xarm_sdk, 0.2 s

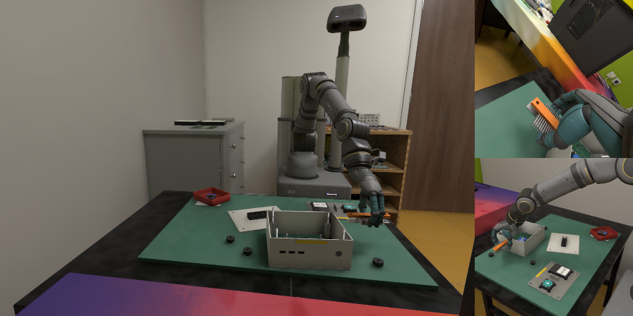R 583 125 751, 0 -1 -100, 99 14 0, 41, tips 13 13 105, 20 67 105, 5 67 105. Base. Camera 1182 -65 1010, -96 -19 -21, -20 98 0
arm.set_servo_cartesian([583.0, 125.0, 751.2, -179.9, 0.5, 98.2])
arm.set_gripper_position(432)
arm.move_thumb(13.0, 13.2, 104.7)
arm.move_index(19.7, 67.0, 105.4)
arm.move_middle(5.4, 66.7, 105.4)
base.move(0.0, 0.0, 0.0)

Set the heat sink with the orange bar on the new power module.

arm.set_servo_cartesian([591.1, 95.2, 786.2, -179.8, 0.5, 98.2])
arm.set_gripper_position(280)
arm.move_thumb(13.9, 32.8, 100.6)
arm.move_index(18.8, 57.2, 104.2)
arm.move_middle(5.2, 55.8, 103.1)
base.move(0.0, -0.1, 0.0)
